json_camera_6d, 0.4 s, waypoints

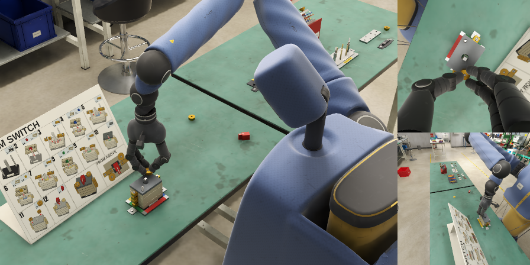R -148 100 1699, 0 79 62, -97 -14 18, 3, tips 0 -11 174, 15 14 178, -15 14 178. Base. Camera 1236, 0 -79 -62
{"arm": {"position": [-0.148, 0.100, 1.699], "rotation": [-0.227, 0.600, -0.767, -0.974, -0.143, 0.177], "gripper": 0.003, "thumb": [0.000, -0.011, 0.174], "index": [0.015, 0.014, 0.178], "middle": [-0.015, 0.014, 0.178]}, "base": [0.000, 0.000, 0.000]}

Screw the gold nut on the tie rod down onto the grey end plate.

{"arm": {"position": [-0.147, 0.096, 1.697], "rotation": [0.101, 0.604, -0.791, -0.995, 0.068, -0.075], "gripper": 0.012, "thumb": [0.000, -0.019, 0.177], "index": [0.015, 0.017, 0.179], "middle": [-0.015, 0.017, 0.178]}, "base": [0.000, 0.000, 0.001]}
